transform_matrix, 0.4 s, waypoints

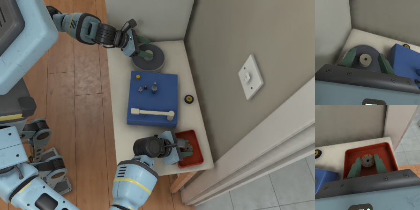R 624 -416 24, 77 -20 -61, -25 -97 0, 38. L 695 25 85, 79 -26 -55, -32 -95 -1, 65. Base. Camera 301 -576 984, 29 35 -89, 86 -50 9
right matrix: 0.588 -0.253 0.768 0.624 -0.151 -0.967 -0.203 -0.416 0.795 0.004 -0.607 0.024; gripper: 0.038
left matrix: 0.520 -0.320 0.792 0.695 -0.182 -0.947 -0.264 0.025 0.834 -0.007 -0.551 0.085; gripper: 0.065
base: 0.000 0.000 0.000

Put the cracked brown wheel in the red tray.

right matrix: 0.588 -0.252 0.769 0.624 -0.150 -0.968 -0.202 -0.416 0.795 0.004 -0.606 0.017; gripper: 0.000
left matrix: 0.520 -0.322 0.791 0.695 -0.183 -0.947 -0.265 0.025 0.835 -0.007 -0.551 0.085
